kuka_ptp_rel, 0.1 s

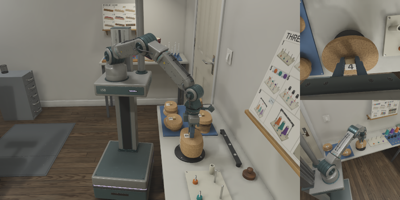R joints -42 66 13 63 -15 52 -41, 498 490 113, 0 0 -100, 99 13 0, 27. Torso joints 600. Base. Camera 1455 407 740, -90 -12 -42, -12 99 -2

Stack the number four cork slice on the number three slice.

PTP_REL {A1 -0.15, A2 0.19, A3 -0.08, A4 -0.40, A5 -0.03, A6 0.44, A7 0.07}
GRIP(44.0)
